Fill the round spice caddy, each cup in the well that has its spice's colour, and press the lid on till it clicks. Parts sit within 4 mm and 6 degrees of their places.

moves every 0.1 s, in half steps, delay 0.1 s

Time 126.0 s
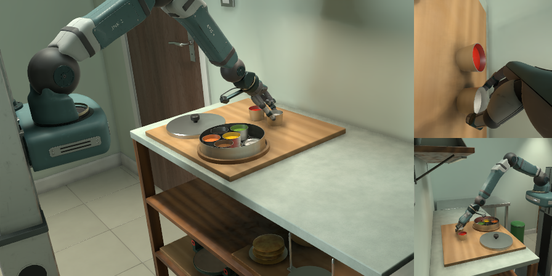C523 R540641624552584486526500596032t515514625i515579626m506543574e464528566

Rt501518497i502480496m500500497
Rt502521496i503478495m500500497
R500498500m500500497
R500482500i502479496m500500497
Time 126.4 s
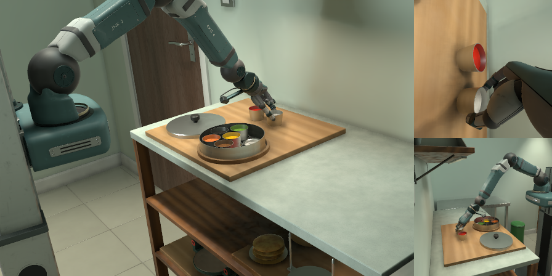C523 R540641624552584486526500596030t515514624i515577625m506544570e464528566

R500460500m500500497
R498430496
R493414488m500500497
R479426460500502500500
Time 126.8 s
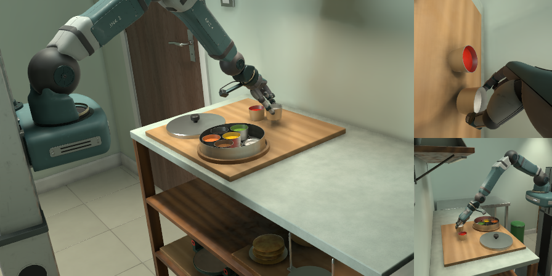C523 R540631623552584486526500596030t516514624i515577625m506544566e460519562

R464452431500506500500
R456478414500506500500m500501498
R453494407499508502500
R453502407499508502500
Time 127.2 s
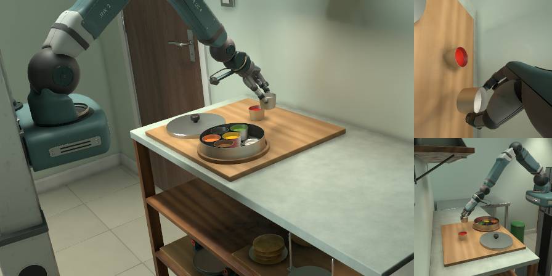C523 R532622609552584484530499595031t516514624i515577625m506544564e454506554

R453502407500510500500
R453508407500510500500
R457514412499510502500
R471522435
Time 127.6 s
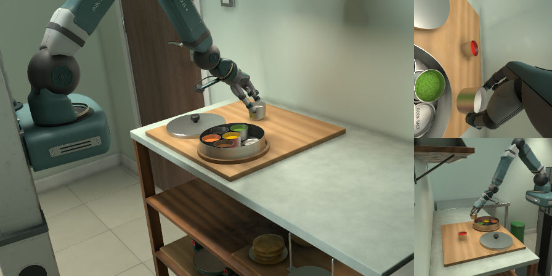C523 R521623590550584481536499593031t516514624i515577625m506545563e451500547

R483528460499504502500
R493520481500502500500
hold
Rt500520497
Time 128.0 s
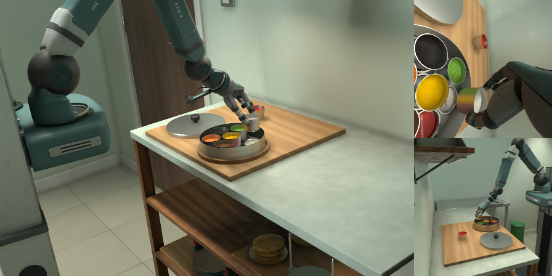C523 R518627583550584479539499592031t516514624i515577625m506545563e453501546

hold
R502502501
R502518501
R500536500
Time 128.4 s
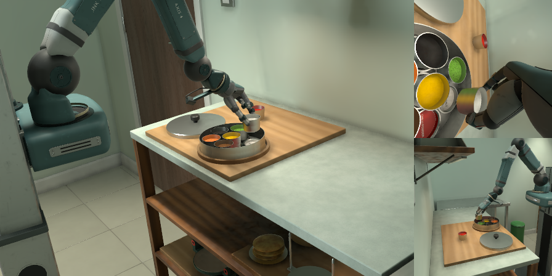C523 R518628583550584479539500592031t515514624i515577625m506545563e454502547

R501546498
R500546500
R500538500500500500500
R500530500t500516498i502484497
